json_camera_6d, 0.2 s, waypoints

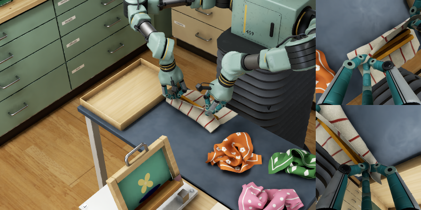R 70 -34 1946, 21 70 68, -91 -10 40, 0, tips 0 -7 143, 1 6 141, -9 -3 143. L 193 20 1871, -30 68 67, -65 -66 37, 0, tips 0 3 146, 10 -2 150, -2 -6 147. Base. Camera 1324, -5 -75 -66
{"right": {"position": [0.070, -0.034, 1.946], "rotation": [-0.350, 0.703, -0.620, -0.912, -0.103, 0.397], "gripper": 0.000, "thumb": [0.000, -0.007, 0.143], "index": [0.001, 0.006, 0.141], "middle": [-0.009, -0.003, 0.143]}, "left": {"position": [0.193, 0.020, 1.871], "rotation": [-0.696, 0.330, -0.638, -0.653, -0.659, 0.373], "gripper": 0.000, "thumb": [0.000, 0.003, 0.146], "index": [0.010, -0.002, 0.150], "middle": [-0.002, -0.006, 0.147]}, "base": [0.000, 0.000, 0.000]}

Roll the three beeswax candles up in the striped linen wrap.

{"right": {"position": [0.074, -0.038, 1.952], "rotation": [-0.363, 0.598, -0.715, -0.924, -0.130, 0.360], "gripper": 0.032, "thumb": [0.000, 0.016, 0.127], "index": [-0.023, -0.013, 0.115], "middle": [0.025, -0.014, 0.114]}, "left": {"position": [0.196, 0.020, 1.874], "rotation": [-0.702, 0.257, -0.664, -0.630, -0.659, 0.411], "gripper": 0.055, "thumb": [0.000, -0.027, 0.123], "index": [-0.034, 0.020, 0.105], "middle": [0.033, 0.020, 0.106]}, "base": [0.000, 0.000, 0.000]}
